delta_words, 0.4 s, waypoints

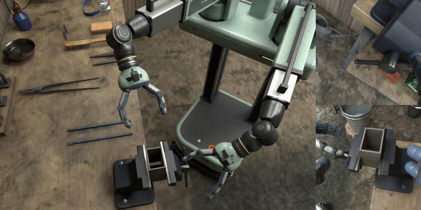R -44 633 426, 30 61 -73, -92 0 -38, 96, tips 0 -57 145, 12 56 147, -12 56 147. L 121 806 317, -77 57 -29, -55 -35 76, 118, tips 0 61 150, 12 -74 147, -12 -74 147. Camera 1777, -1 80 59, 100 1 0

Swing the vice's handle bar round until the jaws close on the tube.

R left 1 away 2 open 1t500500500i500500500m500500500 L left 9 down 70 away 33 cw 1 tipright 1 open 8t500524491
